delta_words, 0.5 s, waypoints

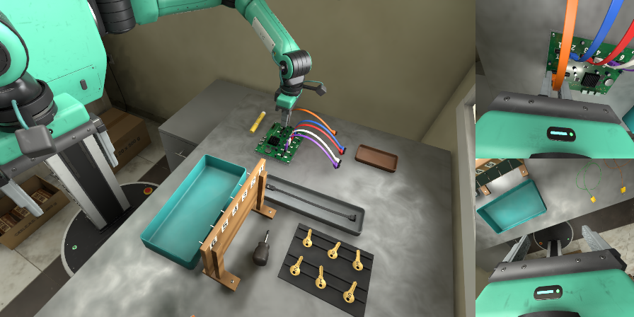R -248 307 248, 0 100 0, -63 0 -78, 110. L 164 560 714, 0 100 1, -48 1 -88, 13. Base. Camera 601, 0 72 69, 100 0 0

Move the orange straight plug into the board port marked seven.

R right 0 tipaway 0 L down 9 tipaway 0 close 13 B500500500
